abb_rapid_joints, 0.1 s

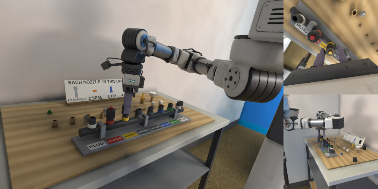R joints 32 90 -79 135 -82 97 -137, 514 192 105, 0 0 -100, 87 -49 0, 37. Torso joints 587. Base. Camera 76 496 312, 74 -61 -28, -60 -79 14
MoveAbsJ [32.4,90.4,-78.7,135.3,-81.9,97.5,-137.2], vmax, fine, tool0;
g_MoveTo 37.2;
Set_torso [586.5];
Set_base [0.0,0.0,0.0];

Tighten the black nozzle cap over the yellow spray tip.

MoveAbsJ [32.4,90.2,-78.8,135.2,-82.0,97.6,-139.9], vmax, fine, tool0;
g_MoveTo 23.7;
Set_base [-0.1,-0.1,0.0];
